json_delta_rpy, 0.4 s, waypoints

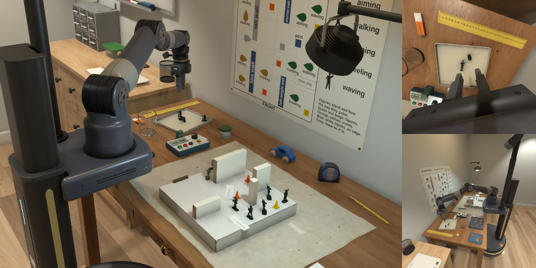R 604 398 147, -1 -2 -100, 85 53 -2, 29. Base. Camera -451 -1126 861, 54 71 -45, 80 -60 2

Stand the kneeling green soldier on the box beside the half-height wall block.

{"arm": {"position": {"x": 2.1, "y": 7.2, "z": -58.5}, "rotation": {"roll": 0.4, "pitch": -0.4, "yaw": 1.8}}, "base": {"forward": -0.1, "left": 0.0, "turn_left": 0.0}}
